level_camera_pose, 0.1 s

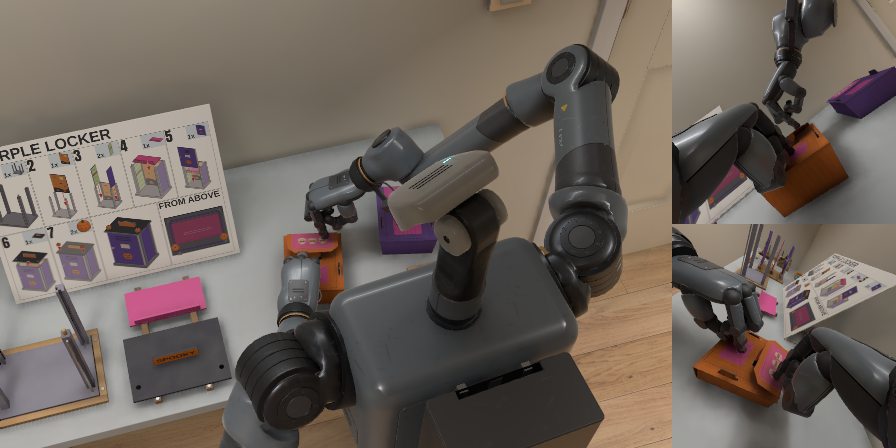R -24 1458 983, -9 98 -15, -100 -8 4, 0, tips 23 44 81, 23 47 124, 6 44 75, -13 40 67. L -52 1470 900, 1 77 64, 0 64 -77, 0, tips 23 -44 81, 23 -47 124, 6 -44 75, -13 -41 67. Camera 1526, 0 83 56, 100 0 0
R494864496491598485400492504000t500500500i500500500m500500500r500500500 L487868475501577564500564423000t500500500i500500500m500500500r500500500

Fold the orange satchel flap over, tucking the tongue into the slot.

R494865496491598485400492504000i500499500 L487869475500578563500563422000i499508497
